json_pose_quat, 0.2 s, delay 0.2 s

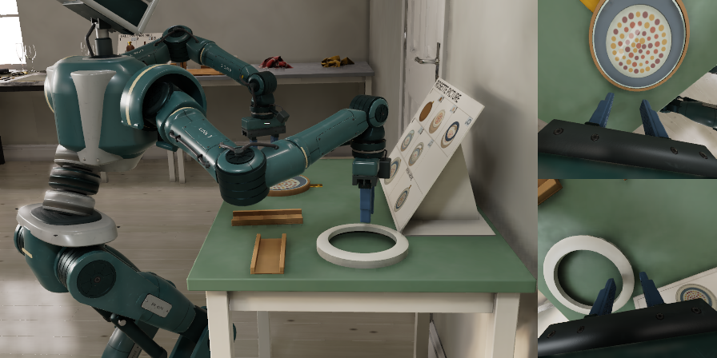R 291 -563 48, -1 0 -100, 84 54 -1, 42. L 406 -111 53, 0 1 -100, -96 29 0, 46. Base. Camera -580 -1272 468, 62 72 -29, 75 -66 -4
{"right": {"position": [0.291, -0.563, 0.048], "rotation": [0.002, -0.481, -0.877, 0.004], "gripper": 0.042}, "left": {"position": [0.406, -0.111, 0.053], "rotation": [0.002, -0.597, 0.802, 0.004], "gripper": 0.046}, "base": [0.000, 0.000, 0.000]}

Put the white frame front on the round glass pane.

{"right": {"position": [0.291, -0.563, 0.024]}}
